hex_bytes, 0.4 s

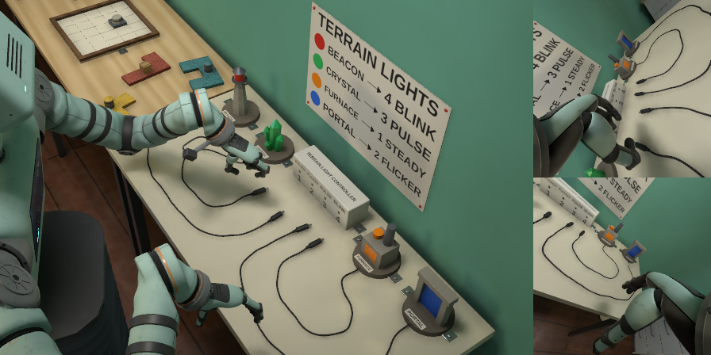R -64 982 597, 0 100 0, 99 0 17, 81, tips 13 -10 103, 18 89 104, 3 90 105. L -38 1008 970, 5 99 10, -98 2 22, 22, tips 14 -15 91, 14 -62 92, 5 -37 63. Base. Camera 1110, 0 72 69, 100 0 0

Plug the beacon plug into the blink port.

8008008008008008000008008008008008008008008008008B365396088172EB67CA88018107FA80980E7FF800800800800800800
